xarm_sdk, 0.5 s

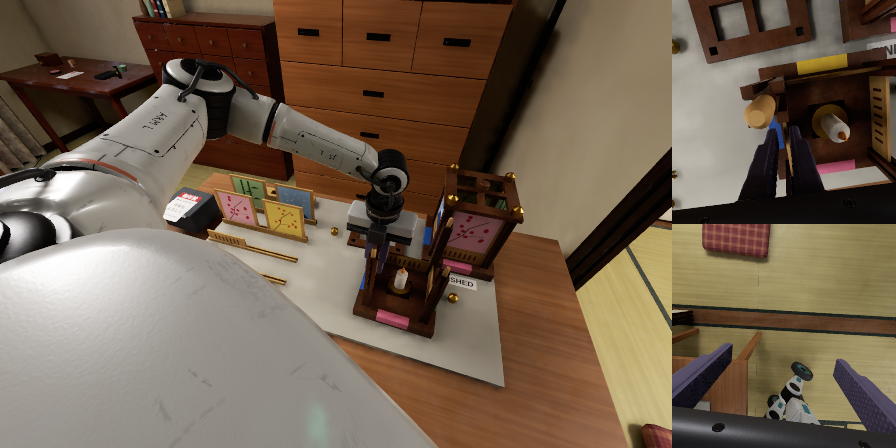R 400 -570 501, 0 0 -100, -91 -41 0, 128. L 463 283 97, 1 0 -100, 45 -89 0, 15. Base. Head 46 45. Camera 126 59 622, 49 52 -70, 73 -69 0
right.set_servo_cartesian([400.2, -570.4, 500.8, 180.0, -0.1, -65.9])
right.set_gripper_position(850)
left.set_servo_cartesian([462.7, 282.6, 96.9, 179.9, -0.4, 26.6])
left.set_gripper_position(98)
base.move(0.0, 0.0, 0.0)
head.move(46.5, 44.7)

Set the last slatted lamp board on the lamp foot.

right.set_servo_cartesian([400.5, -570.3, 501.1, 180.0, -0.3, -65.8])
left.set_servo_cartesian([421.4, 362.4, 139.3, 180.3, -0.4, 6.2])
left.set_gripper_position(115)
head.move(46.3, 44.7)
